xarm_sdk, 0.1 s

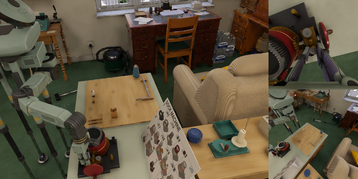R 449 -594 97, 0 0 -100, -31 -95 0, 22. Base. Camera 617 -1242 942, 10 80 -59, 98 -17 -5
arm.set_servo_cartesian([448.5, -593.6, 97.0, -179.8, 0.0, -18.2])
arm.set_gripper_position(158)
base.move(0.0, 0.0, 0.0)

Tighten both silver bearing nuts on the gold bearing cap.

arm.set_servo_cartesian([448.3, -593.7, 97.0, -179.8, 0.0, -24.8])
arm.set_gripper_position(0)
